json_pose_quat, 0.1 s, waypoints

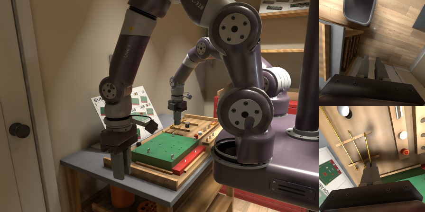R 526 -383 97, 0 -1 -100, -98 18 0, 3. L 339 273 179, -1 0 -100, -11 99 0, 20. Base. Camera -47 684 494, 52 -82 -24, -84 -54 -3
{"right": {"position": [0.526, -0.383, 0.097], "rotation": [0.001, 0.641, -0.768, 0.003], "gripper": 0.003}, "left": {"position": [0.339, 0.273, 0.179], "rotation": [0.003, 0.054, -0.999, -0.001], "gripper": 0.020}, "base": [0.000, 0.000, 0.000]}

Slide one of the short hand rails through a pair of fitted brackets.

{"right": {"position": [0.537, -0.313, 0.123], "rotation": [0.002, 0.524, -0.852, 0.000], "gripper": 0.000}, "left": {"position": [0.340, 0.274, 0.179], "rotation": [0.001, 0.053, -0.999, -0.004], "gripper": 0.021}}
